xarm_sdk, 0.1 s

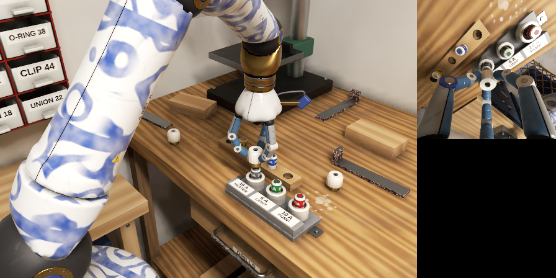R 533 -62 987, 0 1 -100, -100 4 0, 28, tips 0 -20 146, 20 11 146, -20 12 146. Base. Camera -102 -328 1445, 73 44 -53, 50 -87 -4
arm.set_servo_cartesian([532.9, -61.9, 987.2, 179.8, 0.5, -92.1])
arm.set_gripper_position(167)
arm.move_thumb(0.0, -19.5, 146.2)
arm.move_index(19.8, 11.4, 146.0)
arm.move_middle(-20.3, 12.1, 145.9)
base.move(0.0, 0.0, 0.0)

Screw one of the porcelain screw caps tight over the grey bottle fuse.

arm.set_servo_cartesian([535.8, -63.4, 973.9, 179.7, 0.5, -92.1])
arm.set_gripper_position(77)
arm.move_thumb(0.0, -8.5, 142.1)
arm.move_index(3.9, 4.3, 139.0)
arm.move_middle(-5.3, 3.3, 138.9)
base.move(0.1, 0.0, 0.0)
